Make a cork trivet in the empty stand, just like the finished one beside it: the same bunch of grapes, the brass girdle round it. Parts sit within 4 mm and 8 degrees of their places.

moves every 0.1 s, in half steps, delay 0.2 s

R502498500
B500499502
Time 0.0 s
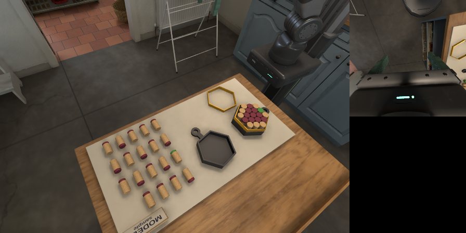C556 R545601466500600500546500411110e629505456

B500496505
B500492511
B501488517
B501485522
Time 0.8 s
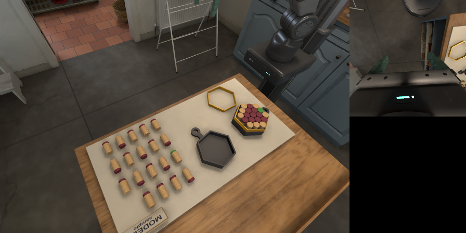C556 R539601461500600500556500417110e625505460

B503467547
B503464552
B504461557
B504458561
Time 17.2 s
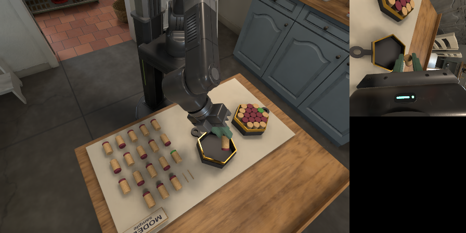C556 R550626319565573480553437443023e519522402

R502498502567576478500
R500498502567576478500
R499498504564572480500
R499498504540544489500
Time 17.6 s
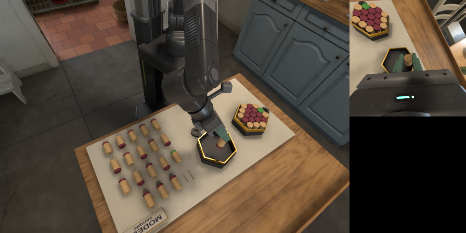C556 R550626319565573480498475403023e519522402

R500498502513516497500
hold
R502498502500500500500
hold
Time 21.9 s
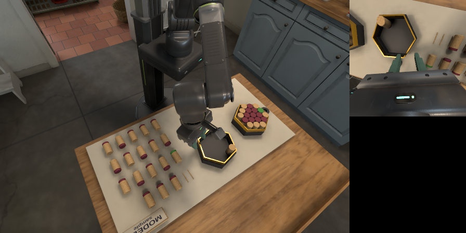C556 R526640321516599504432514428037e524529395

R449508509522514530500
R447510508522514530500
R449510509522514530500
R453510508522514530500
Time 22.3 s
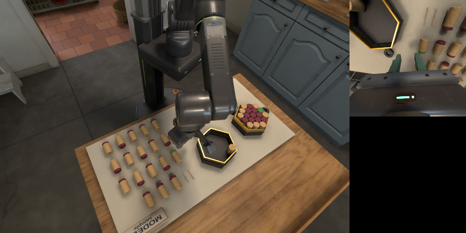C556 R516642322498598518424510436037e525535388

R459510507522514528500
R468508507520512527500
R483504504512508517500
hold
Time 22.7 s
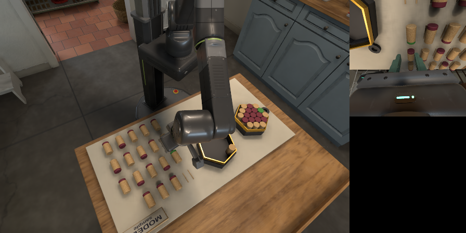C556 R506644323480591535416503446037e526544380

R499498504
hold
hold
hold
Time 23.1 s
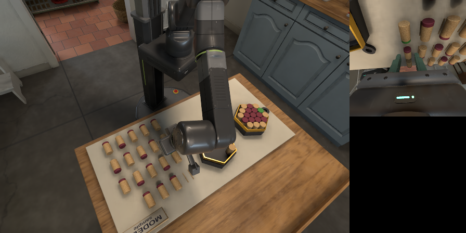C556 R505645323476589539415500448037e526545379

R502518502512500509500
R501538504523500516500
R502540502518500510500
R500524502
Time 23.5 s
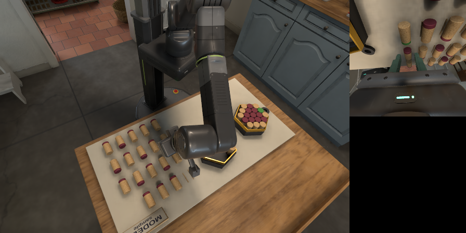C556 R505649323471584547415500448037e528552375

R499510504
hold
hold
R500498502500500500464
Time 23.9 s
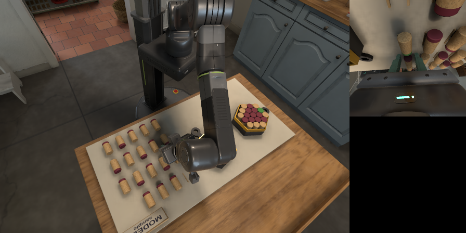C556 R505653323470582549415500448037e529556373

hold
hold
hold
hold
hold
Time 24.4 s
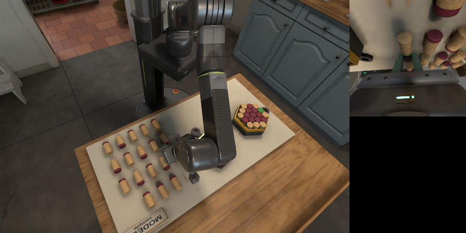C556 R505653323470582549415500448023e529556373

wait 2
R500474502490492490500
R504450501483486478500
R516450502480486473500
R530466496479486475500
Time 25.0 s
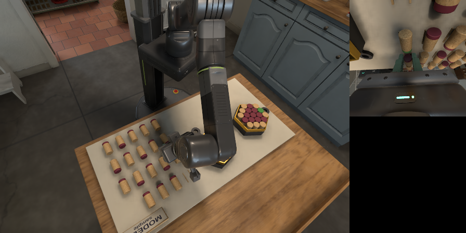C556 R506648323475587542418504443023e527548377

R536474494479486475500
R538476496480486473500
R536476496481486473500
R536476494480486473500
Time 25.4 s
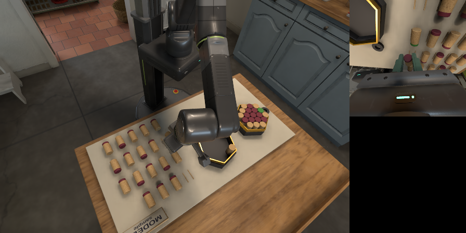C556 R513642322489596526426510433023e526537386

R538476494480486473500
R538476496479486475500
R538478494479486475500
R538478494480486473500
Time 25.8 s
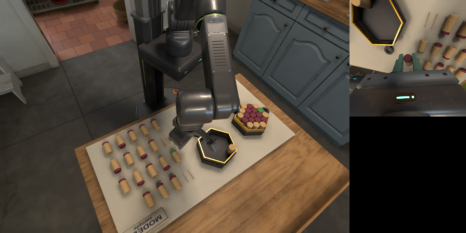C556 R521637320507599511436512424023e525530393

R538478494480486473500
R538478496481486473500
R540478495481486473500
R540480495480486473500
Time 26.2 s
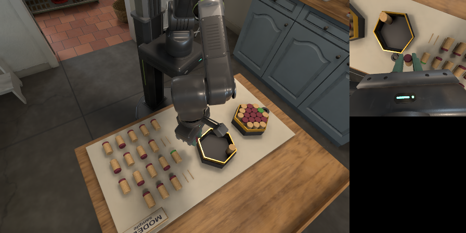C556 R531632318529596496449512415023e523525398

R538480496479486475500
R536480496479486475500
R536482496480484473500
R536484496480484473500
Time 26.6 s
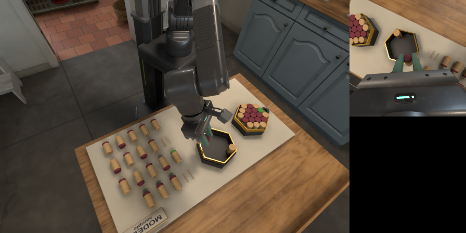C556 R538628317545588487459508409023e521523401

R530488496481486473500
R523492499483486476500
R512496501488492483500
hold
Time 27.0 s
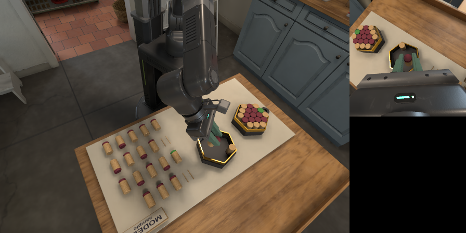C556 R545626315563575482471501404023e518524400

hold
hold
R524504495497500485500
R546512488493500470500
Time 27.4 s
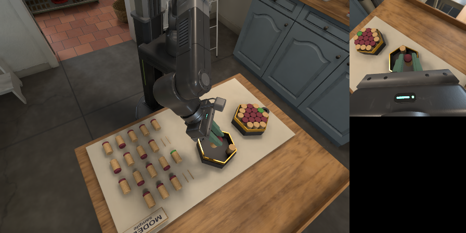C556 R546626315567572480471500404023e517524400

R544520487490500463500
R530524493490500463500
R515532497494500474500
R504540501497500487500
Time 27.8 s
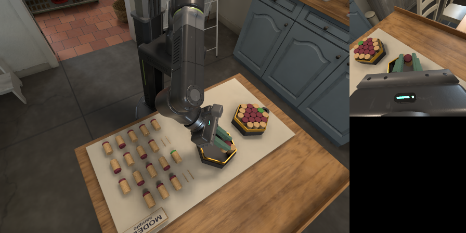C556 R554630313581553477472501404023e514531392

R503540503
R503534503
R503524503
R502514502500500502510
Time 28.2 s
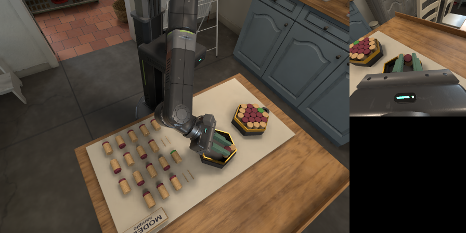C556 R555639313584548476472502404023e513537386

R500506502500500500508
hold
R500498502
hold
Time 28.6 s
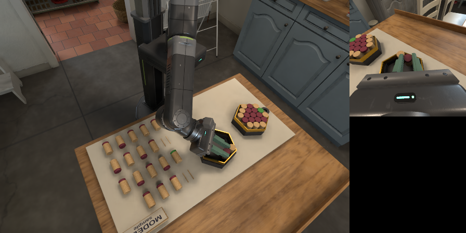C556 R555641312584548476472502404031e513538385

hold
hold
hold
R500480502492500517500
R493466503487502532506
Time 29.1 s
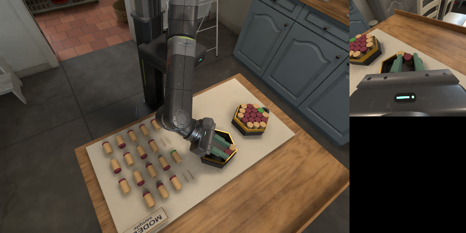C556 R555641312584549476472501404031e513538385

R454474502486502536500
R408494498488500536500
R386504495488500536500
R388506497487500538500
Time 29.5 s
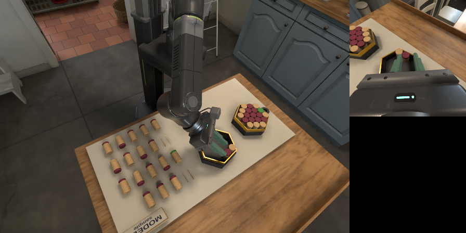C556 R545637312570565470473485405037e514529393

R389508499489498539500
R389512499491496539500
R388514497493498539500
R392516496493498539500
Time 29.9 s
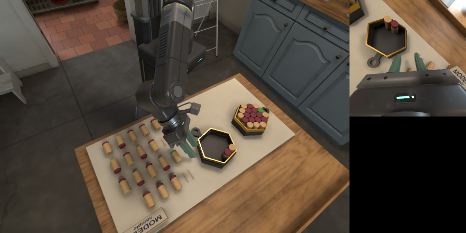C556 R521639311550579465481471406037e509527397

R408516498493496539500
R433516499493490539500
R465510500487462538500
R489504502481434537500
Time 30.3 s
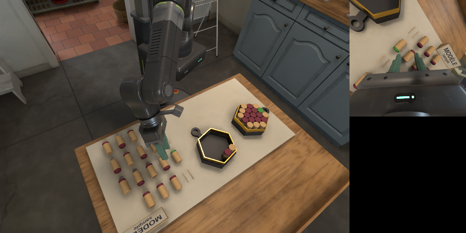C556 R501642310527588462495462408037e508527397

R500500502477420536500
R502500502477416538500
R502498502477416538500
R502498502477416536500
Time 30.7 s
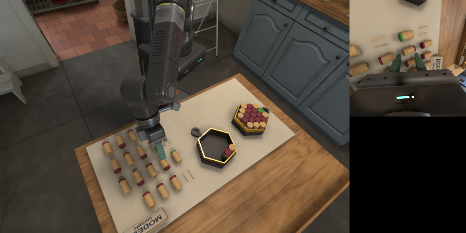C556 R499643310524589462554455429037e508527397

R500498502477418536500
R500500502477418536500
R502498502477416536500
R502498502477416536500
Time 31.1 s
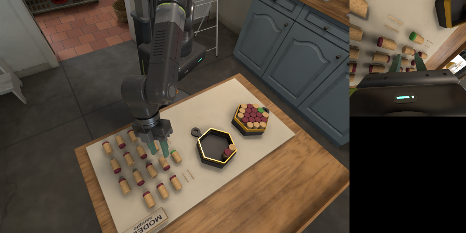C556 R499643310524589461594468485037e508527397

R500498502477416536500
R500498502480422534500
R502498502487452522500
hold
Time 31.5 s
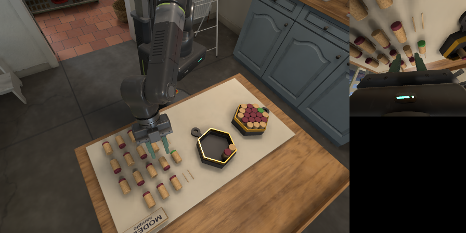C556 R499643310524589461588496547037e508527397

hold
hold
R502528500488500491500
R502552500477500484500
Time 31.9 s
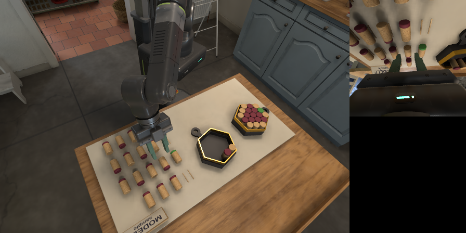C556 R499643310524589461585500553037e508527397

R498546502482502490500
R497526503493500496500
R501512504
hold
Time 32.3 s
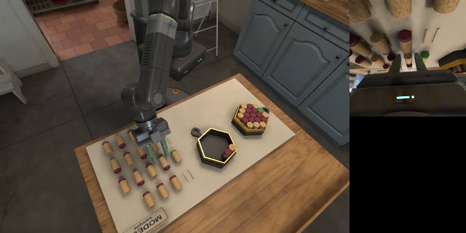C556 R499653310530582451585500553037e503530393

hold
R500498502500500500464
hold
hold
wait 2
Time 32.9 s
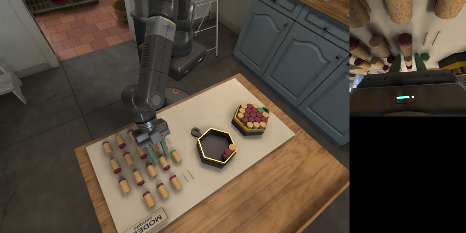C556 R499653310530582451585500553031e503531393

hold
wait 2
R502472502509508488500
R507448504516514475500
R542440516519514471500
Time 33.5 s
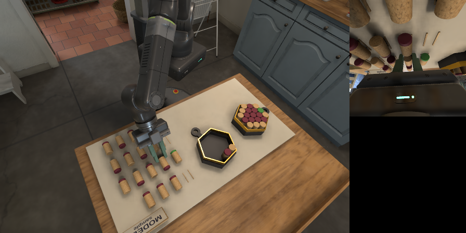C556 R500651310532582453586495551023e503530394

R580446528521514472500
R599450533523514472500
R599454535525514473500
R597456532525514473500
